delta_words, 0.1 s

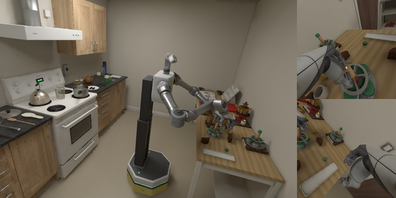R 669 624 1081, -1 100 0, 100 1 9, 49, tips 13 18 134, 25 84 135, 7 83 135, -11 43 71. L 805 812 1453, -14 98 -15, -69 1 72, 13, tips 16 -31 122, 18 -71 124, 7 -48 69, -11 -46 61. Base. Camera 1772, 3 37 93, 100 -9 0

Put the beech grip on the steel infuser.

R right 29 down 49 away 23 ccw 2 open 1t500500500i500500500m500500500r500500500 L left 1 up 3 away 1 open 5t499505500i500495500m500501501r500500501 B500500500
